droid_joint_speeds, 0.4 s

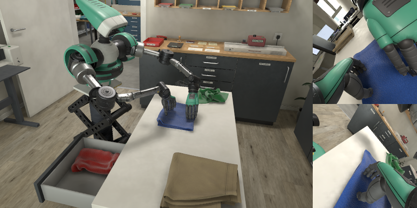R joints 75 23 -80 89 88 -58 -50, 469 76 800, 15 2 -99, -26 97 -2, 55, tips 15 12 125, 21 81 125, 4 82 125, -12 82 122, -28 85 109. L joints 82 36 -85 71 106 -51 -53, 606 104 799, 7 0 -100, -26 97 -2, 55, tips 14 -11 124, 21 -82 125, 4 -81 125, -12 -82 122, -28 -84 109. Torso joints 208. Base. Camera 1011 -1071 1520, -42 78 -47, 87 49 2

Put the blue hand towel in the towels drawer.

[0.00, 0.00, 0.00, 0.01, 0.00, 0.00, 0.00, 0.53, -0.001, 0.013, 0.000, 0.001, -0.015, -0.001, 0.000, -0.014, 0.000, 0.000, -0.012, 0.000, 0.000, -0.010, 0.000, 0.00, 0.00, 0.00, 0.00, 0.00, 0.00, 0.00, 0.61, 0.001, -0.011, 0.000, 0.000, 0.015, 0.000, 0.000, 0.014, -0.001, 0.000, 0.014, 0.000, 0.000, 0.016, 0.000, -0.001, 0.000, 0.000, 0.000]
